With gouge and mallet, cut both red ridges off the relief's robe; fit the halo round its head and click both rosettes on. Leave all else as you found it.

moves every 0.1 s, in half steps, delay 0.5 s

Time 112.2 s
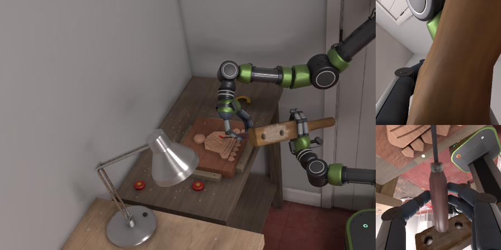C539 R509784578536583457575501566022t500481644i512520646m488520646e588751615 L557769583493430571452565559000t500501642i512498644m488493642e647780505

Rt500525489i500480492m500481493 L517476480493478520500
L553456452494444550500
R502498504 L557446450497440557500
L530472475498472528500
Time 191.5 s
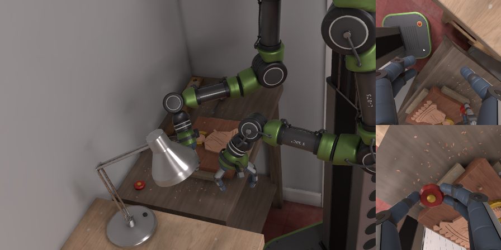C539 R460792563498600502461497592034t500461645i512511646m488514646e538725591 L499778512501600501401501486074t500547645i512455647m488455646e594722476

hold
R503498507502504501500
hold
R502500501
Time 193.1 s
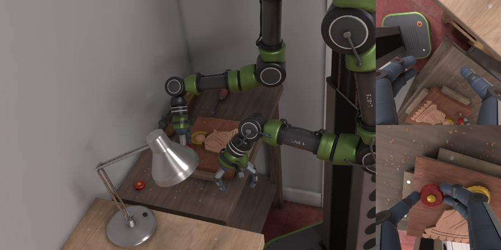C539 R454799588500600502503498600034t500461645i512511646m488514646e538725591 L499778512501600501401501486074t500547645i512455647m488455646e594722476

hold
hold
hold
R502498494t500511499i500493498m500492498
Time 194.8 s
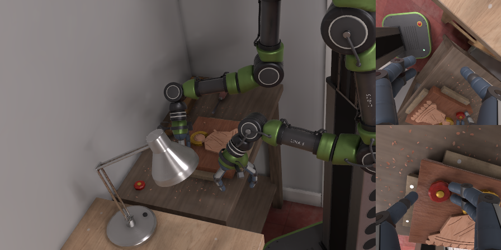C539 R453799584500600502503498600056t500458645i512531646m488532646e538725591 L499778512501600501401501486074t500547645i512455647m488455646e594722476

R503516495
R504516498m500498500
Ri500499500
Rm500496501
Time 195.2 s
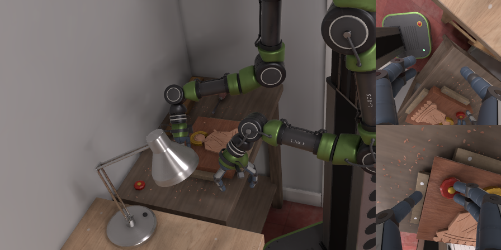C539 R453799579500600503503497600051t500465646i512533647m488533647e538725591 L499778512501600501401501486074t500547645i512455647m488455646e594722476

hold
hold
R503500500t500491500i500509500m500506501
R500486497496502499500t500483500i500520500m500517501
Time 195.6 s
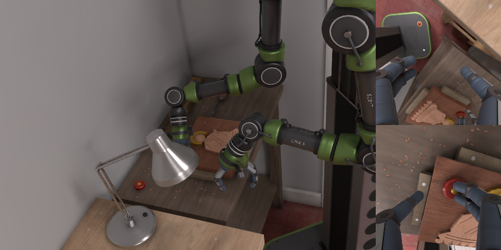C539 R453800578500600503503497600050t500467646i512533647m488534646e538725591 L499778512500600501401501486074t500547645i512455647m488455646e594722476

R489470495498508499500t500483500i500524499m500520501
R470454491501518498500i500513500m500516500
R441454480506534499500i500503500m500505499
R414466469508550499500i500498500m500499499
R389486459508568499500
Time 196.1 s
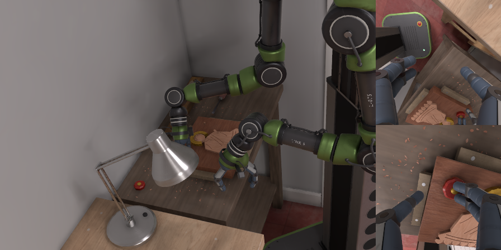C539 R453800578500600504503496600052t500465646i512533647m488535646e538725591 L499778512500600501401501486074t500547645i512455647m488455646e594722476

R375502452508584499500i500498500
R366514447504594501500i500499500
R363520445499598504500
R369522450494592508500
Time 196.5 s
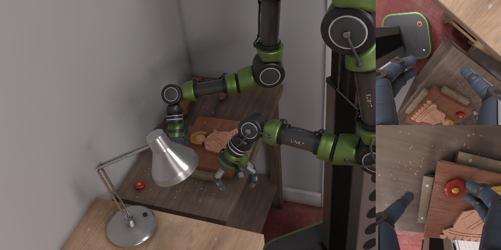C539 R450795576501600504511496599087t500449646i512553647m488553647e536725591 L499778512501600501401501486074t500547645i512455647m488455646e594722476

R382518456490582510500
R408514467490562510500
R433508477491544509500
R462504488
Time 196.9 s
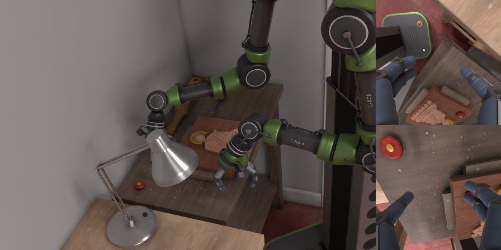C539 R432794570506600508549490586085t500449646i512551647m488551646e522723589 L499778512501600501401501486074t500547645i512455647m488455646e594722476

hold
hold
hold
hold
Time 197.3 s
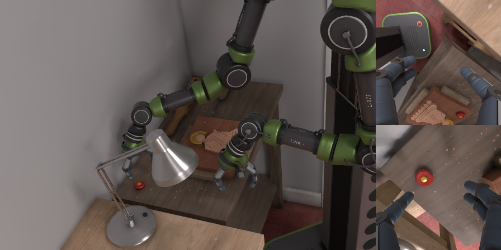C539 R411798562505600501584495553085t500449646i512551647m488551646e505717584 L499778512501600501401501486074t500547645i512455647m488455646e594722476

R501510498t500504500i500496500m500495500
R500524500502500501500i500495500
R498546499t500504500i500495500m500495500
R500562500503500502500t500504500i500495500m500495500
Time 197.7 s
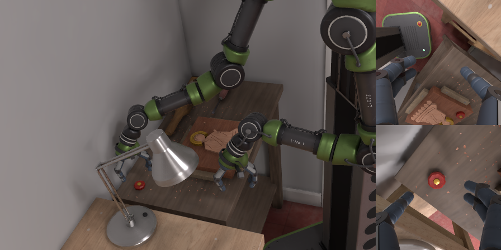C539 R407799560503600499588498547085t500449646i512551647m488551646e503716584 L499778512501600501401501486074t500547645i512455647m488455646e594722476

R503568500t500505500i500495500m500495500
R502562501i500495500m500495500
R503548502t500505500i500495500m500495500
R503532502t500505500i500495500m500495500
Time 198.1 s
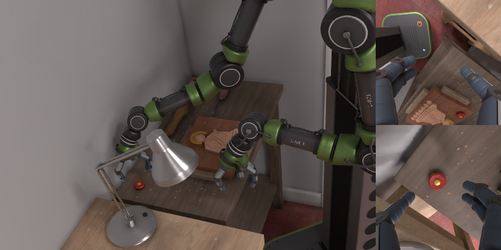C539 R407801560503600500588498547079t500452646i512547647m488547646e502716584 L499778512501600501401501486074t500547645i512455647m488455646e594722476

Rt500505500i500495500m500495500
Rt500505500i500495500m500495500
Rt500505500i500495500m500495500
R504502501t500505500i500495500m500495500
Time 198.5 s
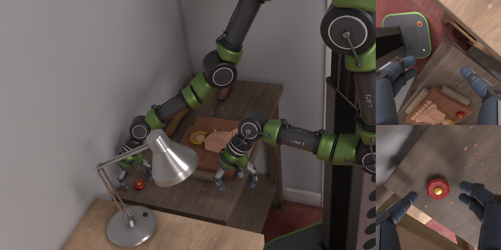C539 R407812560502600501588498547067t500457646i512541647m488541646e495712582 L499778512501600501401501486074t500547645i512455647m488455646e594722476

Rt500505500i500495500m500495500
R504502501501502498500t500505500i500495500m500495500
Rt500505500i500495500m500495500
Rt500505500i500495500m500495500
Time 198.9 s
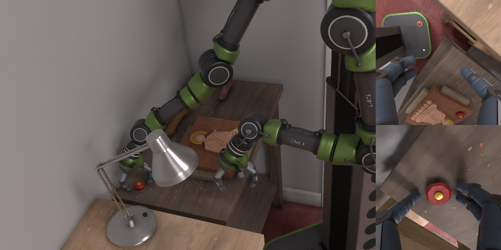C539 R407814560501600501588498547057t500461646i512536647m488536646e493711582 L499778512501600501401501486074t500547645i512455647m488455646e594722476

Rt500505500i500495500m500495500
Rt500505500i500495500m500495500
Rt500505500i500495500m500495500
Rt500506500i500495500m500495500
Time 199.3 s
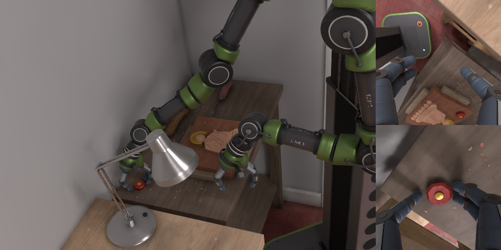C539 R407814560501600501589499546048t500465646i512530647m488530647e493711582 L499778512501600501401501486074t500547645i512455647m488455646e594722476

Ri500495500m500495500
Rt500503499i500498499m500498499
Rt500509497i500495498m500495498
Rt500514496i500491497m500491497
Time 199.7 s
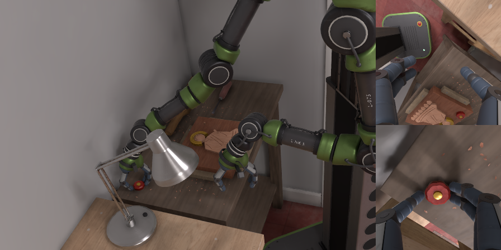C539 R406814560501600501589499546039t500468646i512524647m488524647e493711582 L499778512501600501401501486074t500547645i512455647m488455646e594722476

Rt500516496i500490497m500490497
Ri500489497
Rt500514497
R504492501
R503478500500498500500
R504454501
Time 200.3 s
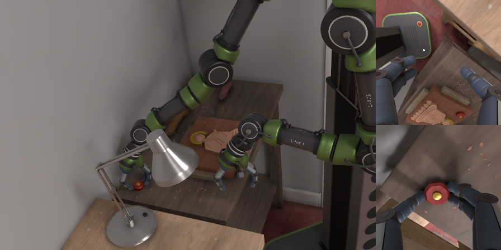C539 R407814560501600501589498546036t500470645i512523646m488523646e493711582 L499778512501600501401501486074t500547645i512455647m488455646e594722476

R508430506
R524418522
R543420540498500499500
R563434564
R576450583497498498500
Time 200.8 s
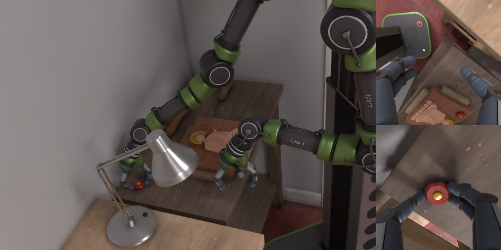C539 R407812560502600501588498547035t500471645i512523646m488523646e494712582 L499778512501600501401501486074t500547645i512455647m488455646e594722476

R586462597
R589470604498496499500
R589472606498496499500
R591476608
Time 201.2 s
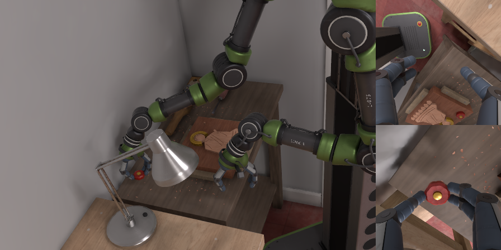C539 R411800565501600501588498547035t500471645i512523646m488523646e508719586 L499778512501600501401501486074t500547645i512455647m488455646e594722476

R592478606
R596482604
R600484602
R605488598
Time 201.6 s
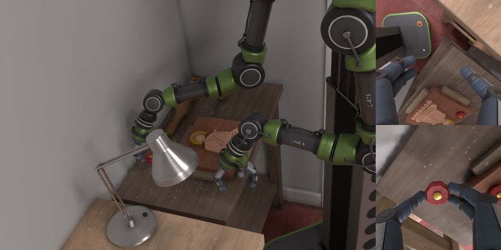C539 R424794581502600499588499548035t500471645i512523646m488523646e524723591 L499778512501600501401501486074t500547645i512455647m488455646e594722476

R607492595
R610494590
R613494586503500500500
R613494582
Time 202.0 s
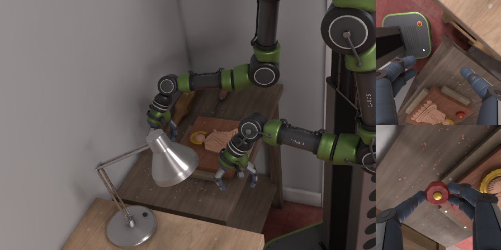C539 R437792596502600499587499549035t500471645i512523646m488523646e534724592 L499778512501600501401501486074t500547645i512455647m488455646e594722476

R608494576504502498500
R598494566504504498500
R576496551
R556496535
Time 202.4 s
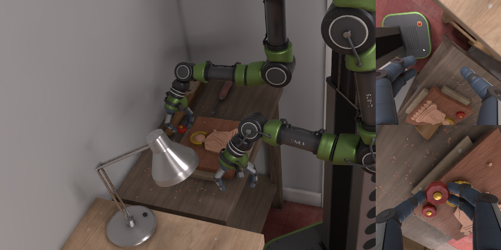C539 R455790612502600499587499549035t500471645i512523646m488523646e548724588 L499778512501600501401501486074t500547645i512455647m488455646e594722476

R532496520503502500500
R518498510
hold
hold
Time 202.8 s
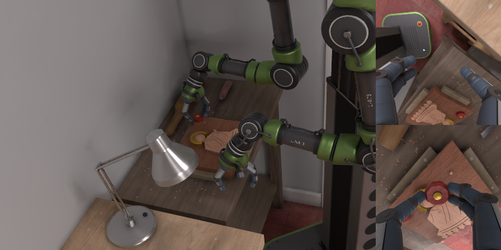C539 R469790623502600500588498548035t500471645i512523646m488523646e553724583 L499778512501600501401501486074t500547645i512455647m488455646e594722476

hold
hold
R497516508
R493534517
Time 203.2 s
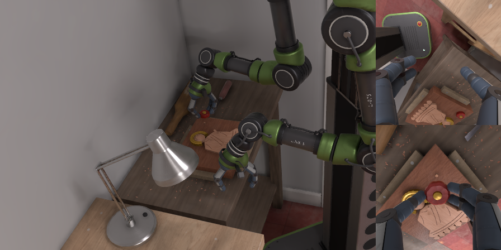C539 R474789626502600501588497547035t500471645i512523646m488523646e555723580 L499778512501600501401501486074t500547645i512455647m488455646e594722476

R491554520
R492562519
R494556513
R498546506
R500530503
R503520500
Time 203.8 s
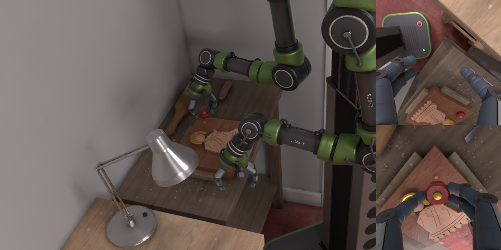C539 R474792628502600501588497547035t500471645i512523646m488523646e553723581 L499778512501600501401501486074t500547645i512455647m488455646e594722476

hold
hold
hold
hold
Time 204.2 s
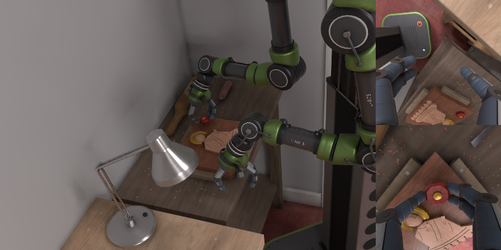C539 R472800630503600501588497547035t500471645i512523646m488523646e551724583 L499778512501600501401501486074t500547645i512455647m488455646e594722476

R501500498t500510498i500492498m500492498
R498500499t500503499i500497499m500497499
R497500498t500499500i500501500m500501500
R497498498t500498500i500502500m500502500
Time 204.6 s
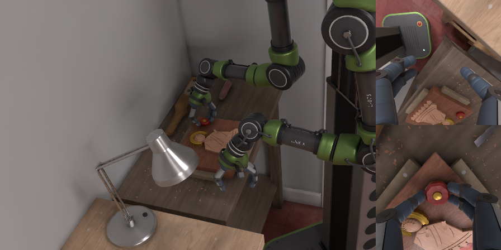C539 R472803630502600501588497547035t500471645i512523646m488523646e550724583 L499778512501600501401501486074t500547645i512455647m488455646e594722476

R498492499499500502500t500497500i500503500m500503500
R498484499t500496500i500503500m500504500
R497476498t500498500i500503500
R493470495t500501500i500503500m500503500
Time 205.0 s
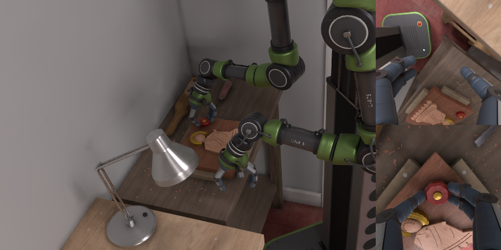C539 R472803630503600501588497547036t500470645i512523646m488523646e550724583 L499778512501600501401501486074t500547645i512455647m488455646e594722476

R481476489t500501500i500504500m500504500
R470484484
R465498483i500503500
R469508485
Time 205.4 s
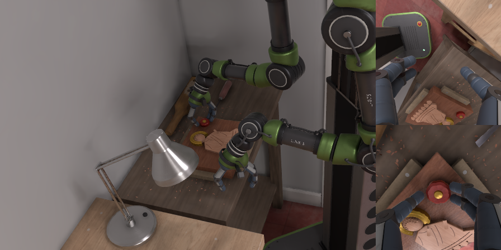C539 R472802629502600501588498547043t500467645i512527647m488527646e550724584 L499778512501600501401501486074t500547645i512455647m488455646e594722476

R480514491
R489516495
R497514498
R498516499
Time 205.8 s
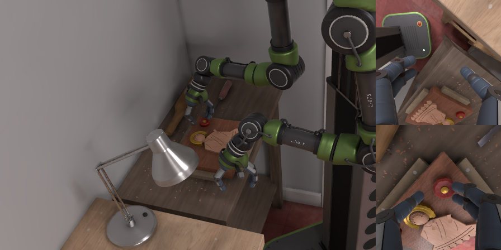C539 R468798627502600501588498547047t500467645i512531647m488531646e550724585 L499778512501600501401501486074t500547645i512455647m488455646e594722476

hold
R500514500i500498500m500497500
Rm500496501
hold
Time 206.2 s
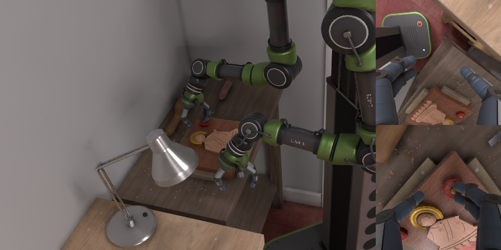C539 R465800626502600501588497547049t500467645i512533647m488534646e548724586 L499778512500600501401501486074t500547645i512455647m488455646e594722476

Ri500497501
Rm500495502
hold
hold
R500504500t500495500i500502500m500500501
